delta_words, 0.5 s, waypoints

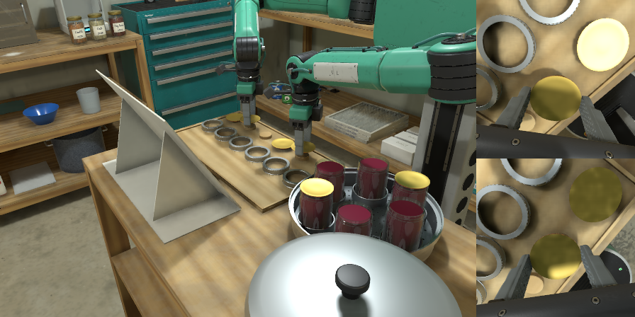R 12 494 1149, 0 100 0, 24 0 97, 64. L 149 494 946, 0 100 0, 40 0 92, 64. Base. Camera 1326, -2 49 87, 100 5 0

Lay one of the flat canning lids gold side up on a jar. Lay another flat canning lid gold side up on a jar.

R right 45 up 79 near 115 tipaway 0 close 2 L right 36 up 80 near 103 ccw 1 close 2 B500500500
